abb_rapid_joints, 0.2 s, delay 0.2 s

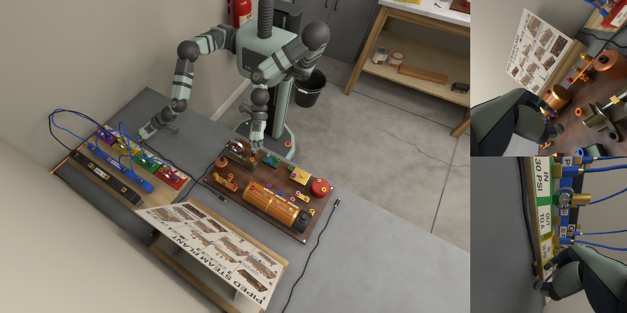R joints 114 -2 16 69 48 11 -23, 683 -283 29, 12 -65 -75, 98 -3 18, 13, tips 13 21 104, 13 57 105, 6 36 62, -8 34 55. L joints 155 16 31 122 58 6 9, 507 249 151, 11 27 -96, -93 -30 -20, 14, tips 13 -21 104, 13 -58 105, 5 -36 62, -9 -33 55. Torso joints 651. Base. Camera 982 518 994, -40 -33 -86, -57 82 -5
T_ROB_R: MoveAbsJ [114.4,-2.0,16.0,69.5,48.2,10.7,-23.4], vmax, fine, tool0;
T_ROB_R: g_MoveTo 13.2;
T_ROB_R: Set_thumb [12.5,21.0,104.3];
T_ROB_R: Set_index [12.9,57.3,104.9];
T_ROB_R: Set_middle [5.6,36.3,62.4];
T_ROB_R: Set_ring [-8.1,33.6,55.4];
T_ROB_L: MoveAbsJ [155.2,16.4,30.9,121.9,58.1,6.2,8.6], vmax, fine, tool0;
T_ROB_L: g_MoveTo 13.7;
T_ROB_L: Set_thumb [12.6,-21.0,104.1];
T_ROB_L: Set_index [12.8,-58.1,105.4];
T_ROB_L: Set_middle [5.1,-36.5,62.2];
T_ROB_L: Set_ring [-8.5,-33.4,55.1];
Set_torso [650.7];
Set_base [0.0,0.0,0.0];

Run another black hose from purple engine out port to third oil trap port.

T_ROB_R: MoveAbsJ [111.4,-2.1,15.2,67.5,47.1,13.7,-21.7], vmax, fine, tool0;
T_ROB_R: g_MoveTo 12.8;
T_ROB_R: Set_thumb [13.2,21.2,104.2];
T_ROB_R: Set_index [12.9,57.4,104.9];
T_ROB_R: Set_middle [5.5,36.5,62.5];
T_ROB_R: Set_ring [-8.1,33.6,55.5];
T_ROB_L: g_MoveTo 13.5;
T_ROB_L: Set_thumb [12.2,-20.2,104.4];
T_ROB_L: Set_index [12.8,-58.0,105.0];
T_ROB_L: Set_middle [5.0,-36.6,62.8];
T_ROB_L: Set_ring [-8.5,-33.4,55.2];
Set_base [0.1,-0.2,0.0];
